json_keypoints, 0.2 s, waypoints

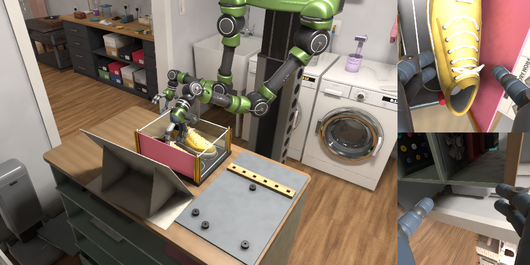R 319 -591 804, 89 0 -45, 45 -2 89, 80, tips 0 -49 146, 12 48 147, -12 48 147. L 699 -65 982, 35 5 -93, 93 12 36, 75, tips 0 47 146, 12 -46 147, -12 -45 147. Base. Camera 1461 721 1748, -64 -54 -55, -65 76 0
{"right": {"points": [211.8, -590.8, 858.4, 296.3, -589.8, 759.5, 341.5, -591.6, 849.1], "thumb": [0.0, -49.2, 145.7], "index": [11.5, 48.5, 146.9], "middle": [-11.5, 48.1, 146.7]}, "left": {"points": [656.0, -70.2, 1094.3, 742.4, -59.3, 999.1, 654.6, -70.3, 965.3], "thumb": [0.0, 46.6, 145.9], "index": [11.5, -45.6, 146.9], "middle": [-11.5, -44.9, 146.9]}, "base": [0.0, 0.0, 0.000]}

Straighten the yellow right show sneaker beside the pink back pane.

{"right": {"points": [211.9, -590.5, 858.7, 296.3, -589.6, 759.7, 341.6, -591.5, 849.2], "thumb": [0.0, -49.4, 145.7], "index": [11.5, 48.7, 146.9], "middle": [-11.5, 48.2, 146.7]}, "left": {"points": [656.9, -69.7, 1062.3, 743.4, -58.9, 967.2, 655.5, -69.8, 933.3], "thumb": [0.0, 46.8, 145.9], "index": [11.5, -45.9, 146.9], "middle": [-11.5, -45.6, 146.9]}}
